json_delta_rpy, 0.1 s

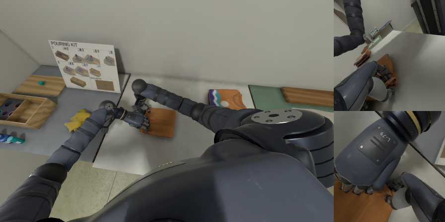R 473 -67 20, -28 -44 -85, 46 72 -52, 4, tips 15 39 123, 21 58 125, 4 58 124, -13 54 122, -27 57 109. L 387 1 18, -13 -18 -97, 57 79 -22, 24, tips 15 -30 123, 21 -68 125, 4 -69 125, -13 -65 121, -28 -67 110. Base. Head -25 60. Camera 110 -28 640, 45 -21 -87, -42 -91 0

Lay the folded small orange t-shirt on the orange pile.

{"right": {"grip": 0.00}, "left": {"position": {"x": -0.5, "y": -1.0, "z": -0.1}, "rotation": {"roll": -0.7, "pitch": 0.8, "yaw": 0.0}, "grip": 0.22, "middle": {"middle_x": 0.0, "middle_y": 1.3, "middle_z": 0.0}, "ring": {"ring_x": 0.0, "ring_y": 0.9, "ring_z": 0.0}}}
